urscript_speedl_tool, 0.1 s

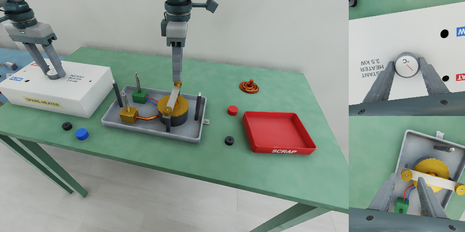R 11 319 494, 0 100 0, -11 0 -99, 45. L -446 356 554, 0 100 0, -97 0 23, 52. Camera 1279, 0 73 68, 100 0 0

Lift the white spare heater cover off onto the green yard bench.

speedl(in_tool([0.001, -0.001, 0.004, 0.00, 0.00, 0.00]), a=5) # right
rq_move(165) # right
speedl(in_tool([-0.001, 0.000, 0.000, 0.00, 0.00, 0.00]), a=5) # left
rq_move(171) # left
